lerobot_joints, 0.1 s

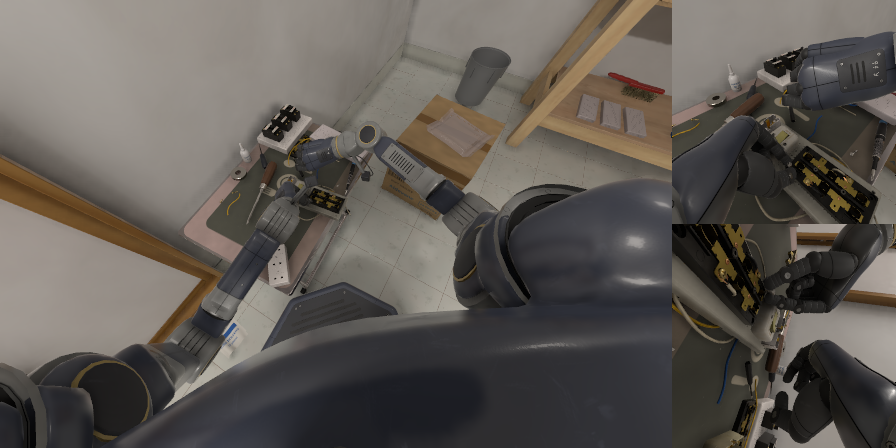R joints 46 45 -73 76 92 -49 -125, 593 -81 536, 76 28 -59, -34 94 0, 4, tips 18 33 107, 18 61 108, 6 43 74, -10 40 66, -21 39 60. L joints 23 18 -71 100 -11 -67 86, 468 -49 504, 17 -51 -84, -94 -34 1, 0, tips 16 -37 124, 16 -56 126, 7 -44 67, -10 -41 60, -21 -40 54. Torso joints 243. Camera 91 -20 1083, 42 -14 -90, -31 -95 0
{"right_j1.pos": 45.6, "right_j2.pos": 44.9, "right_j3.pos": -73.1, "right_j4.pos": 76.5, "right_j5.pos": 91.6, "right_j6.pos": -48.6, "right_j7.pos": -125.4, "right_grip.pos": 5, "right_thumb_x.pos": 17.8, "right_thumb_y.pos": 32.8, "right_thumb_z.pos": 106.6, "right_index_x.pos": 17.9, "right_index_y.pos": 61.4, "right_index_z.pos": 108.0, "right_middle_x.pos": 5.8, "right_middle_y.pos": 43.1, "right_middle_z.pos": 74.0, "right_ring_x.pos": -9.9, "right_ring_y.pos": 39.7, "right_ring_z.pos": 65.8, "right_little_x.pos": -21.1, "right_little_y.pos": 39.2, "right_little_z.pos": 59.8, "left_j1.pos": 22.7, "left_j2.pos": 17.7, "left_j3.pos": -71.4, "left_j4.pos": 100.0, "left_j5.pos": -10.9, "left_j6.pos": -66.7, "left_j7.pos": 85.9, "left_grip.pos": 0, "left_thumb_x.pos": 15.6, "left_thumb_y.pos": -37.5, "left_thumb_z.pos": 124.1, "left_index_x.pos": 16.3, "left_index_y.pos": -55.7, "left_index_z.pos": 125.6, "left_middle_x.pos": 6.7, "left_middle_y.pos": -43.7, "left_middle_z.pos": 67.5, "left_ring_x.pos": -9.5, "left_ring_y.pos": -41.1, "left_ring_z.pos": 60.2, "left_little_x.pos": -21.1, "left_little_y.pos": -40.3, "left_little_z.pos": 54.3, "t1.pos": 242.7}

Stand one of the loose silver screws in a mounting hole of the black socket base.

{"right_j1.pos": 45.6, "right_j2.pos": 44.9, "right_j3.pos": -73.1, "right_j4.pos": 76.5, "right_j5.pos": 91.6, "right_j6.pos": -48.6, "right_j7.pos": -125.5, "right_grip.pos": 5, "right_thumb_x.pos": 17.7, "right_thumb_y.pos": 32.9, "right_thumb_z.pos": 106.6, "right_index_x.pos": 17.9, "right_index_y.pos": 61.5, "right_index_z.pos": 107.2, "right_middle_x.pos": 5.7, "right_middle_y.pos": 43.2, "right_middle_z.pos": 74.3, "right_ring_x.pos": -10.0, "right_ring_y.pos": 39.8, "right_ring_z.pos": 65.3, "right_little_x.pos": -20.9, "right_little_y.pos": 39.2, "right_little_z.pos": 60.0, "left_j1.pos": 22.6, "left_j2.pos": 17.7, "left_j3.pos": -71.4, "left_j4.pos": 99.9, "left_j5.pos": -11.0, "left_j6.pos": -66.6, "left_j7.pos": 86.0, "left_grip.pos": 4, "left_thumb_x.pos": 15.6, "left_thumb_y.pos": -32.9, "left_thumb_z.pos": 124.2, "left_index_x.pos": 15.7, "left_index_y.pos": -59.6, "left_index_z.pos": 125.8, "left_middle_x.pos": 6.6, "left_middle_y.pos": -43.2, "left_middle_z.pos": 69.9, "left_ring_x.pos": -9.5, "left_ring_y.pos": -40.6, "left_ring_z.pos": 62.7, "left_little_x.pos": -21.1, "left_little_y.pos": -39.8, "left_little_z.pos": 55.8, "t1.pos": 242.7}
